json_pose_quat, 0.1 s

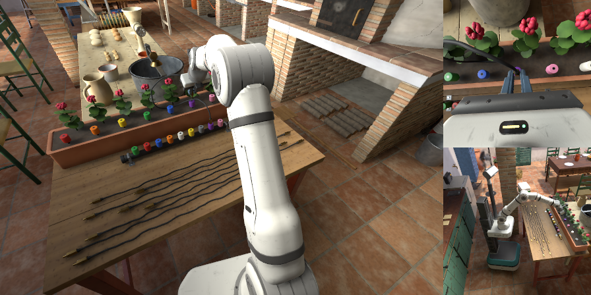R 808 71 995, 56 14 -82, 25 -97 0, 13. Base. Camera 4 131 1446, 68 -16 -71, -23 -97 0
{"arm": {"position": [0.808, 0.071, 0.995], "rotation": [0.036, -0.946, -0.119, -0.299], "gripper": 0.013}, "base": [0.000, 0.000, 0.000]}

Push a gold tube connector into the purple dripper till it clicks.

{"arm": {"position": [0.818, 0.074, 0.985], "rotation": [0.038, -0.945, -0.118, -0.301], "gripper": 0.000}, "base": [0.000, 0.000, -0.001]}
